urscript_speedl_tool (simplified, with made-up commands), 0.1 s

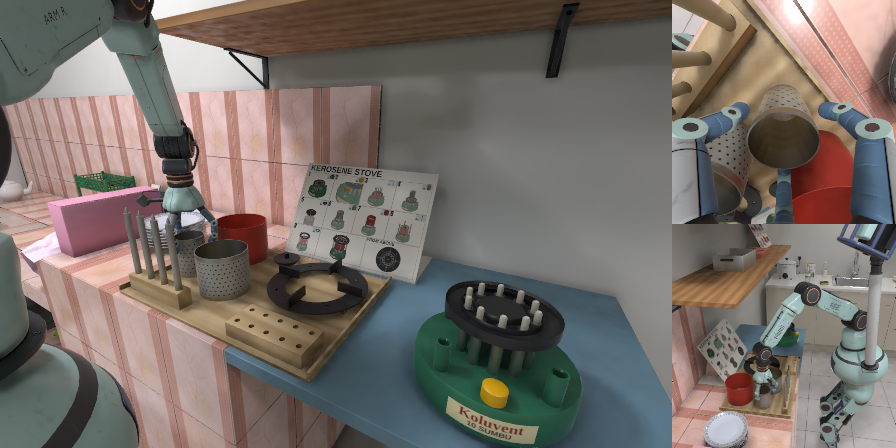R -380 311 771, 0 100 1, 23 -1 97, 88, tips 0 -52 146, 45 26 147, -45 26 146. Base. Camera 406, 0 32 95, 100 -1 0

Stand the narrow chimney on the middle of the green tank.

speedl(in_tool([0.000, 0.000, 0.000, 0.00, 0.00, 0.00]), a=5)
rq_move(110)
set_thumb([0.000, 0.054, 0.000])
set_index([-0.035, -0.025, 0.007])
set_middle([0.037, -0.029, 0.000])
set_base([0.000, 0.000, 0.00])
